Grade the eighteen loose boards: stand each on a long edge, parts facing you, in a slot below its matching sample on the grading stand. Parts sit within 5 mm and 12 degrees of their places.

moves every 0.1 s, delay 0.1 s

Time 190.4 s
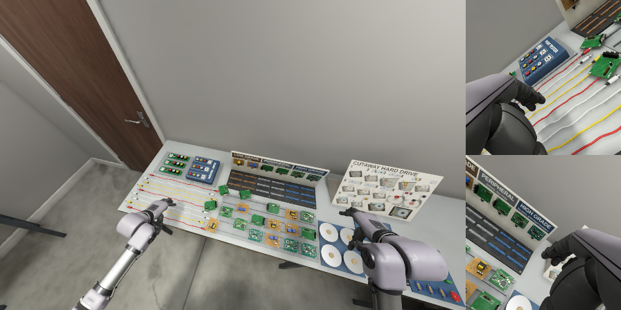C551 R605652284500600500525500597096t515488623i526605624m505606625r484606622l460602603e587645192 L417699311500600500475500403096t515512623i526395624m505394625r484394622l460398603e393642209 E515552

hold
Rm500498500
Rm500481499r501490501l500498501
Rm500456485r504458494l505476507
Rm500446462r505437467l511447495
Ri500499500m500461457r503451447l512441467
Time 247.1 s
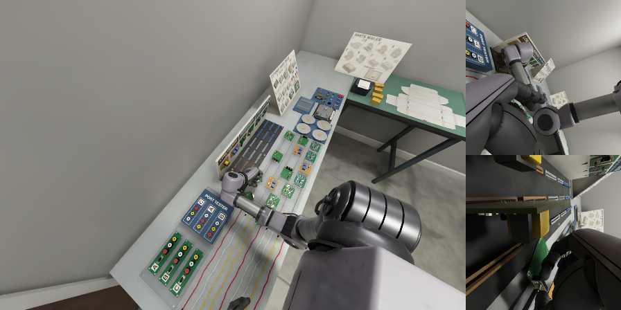C557 R535696336565574482528499596004t515533608i522559609m505544574r489540566l473537560e557654268 L513640209592478532528481406096t515512623i526395624m505394625r484394622l460398603e525622110 E443557

Rt500498500i500499500
Rt501501499i500498499l500500499
Rt501505497i500496497m500500497r500500497l500500498
Rt501508497i500493496l500500497
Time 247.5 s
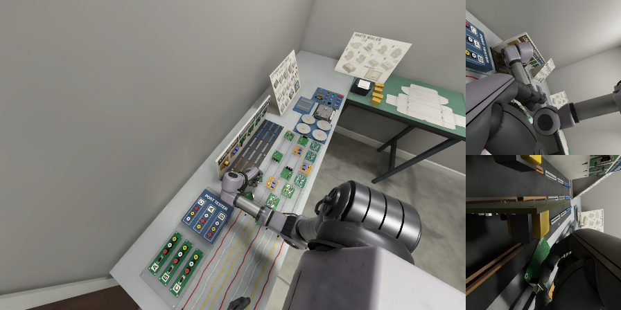C557 R535696336565574482528499596002t515533608i522556609m505544574r489540566l473537559e557654268 L513640209592478532528481406096t515512623i526395624m505394625r484394622l460398603e525622110 E443557

Rm500500497r500500497
Rt501505499i500495498m500500497r500500497l500500498
Rt501504499i500496499m500500497l500500498
Rm500500497r500500497l500500498
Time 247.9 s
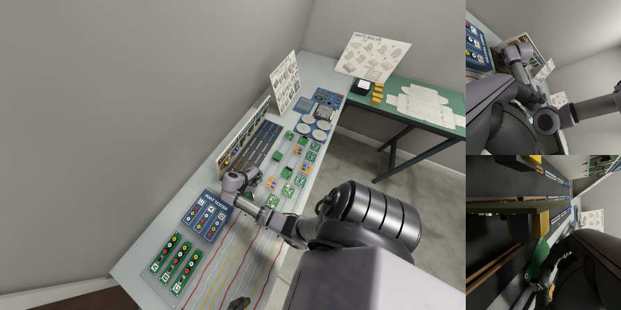C557 R535696336565574482528499596001t515533608i522556609m505544570r489540562l473537556e557654268 L513640209592478532528481406096t515512623i526395624m505394625r484394622l460398603e525622110 E443557

Ri500497498m500500497r500501497l500501498
R500498500
R500494500
R499486501500499501500r500501500l500501499
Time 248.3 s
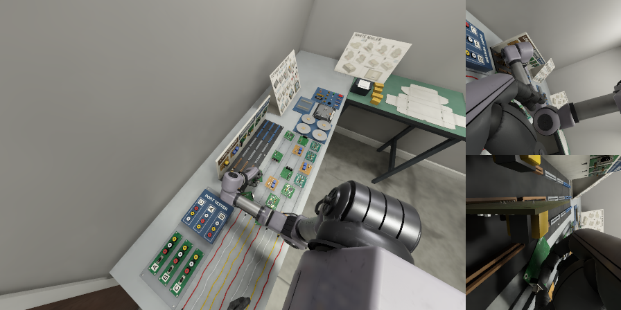C557 R535696336565574482528499596002t515533609i522556610m505544566r488541558l473538554e557653268 L513640209592478532528481406096t515512623i526395624m505394625r484394622l460398603e525622110 E443557

R497477503501499504500
R492467508504498509500
R486458514506497515500
R483460517507496519500
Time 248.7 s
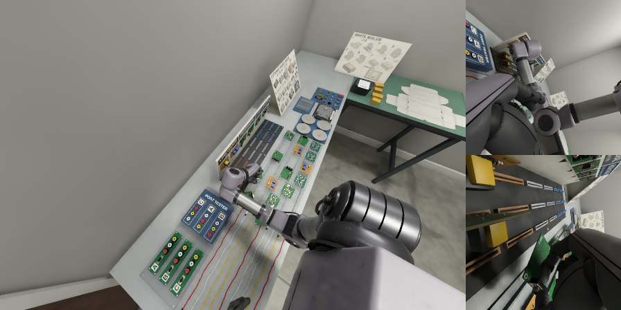C557 R532686337560579485526498596001t515533609i522556609m505544566r488542558l473539553e559653269 L513640209592478532528481406096t515512623i526395624m505394625r484394622l460398603e525622110 E443557

R482468518508496521500t501505498i500496498m500501499r500500499
R487482512506497516500t501506497i500495497m500501498l500501499
R494493505503499507500i500494497r500500498
Rt501504498i500497498
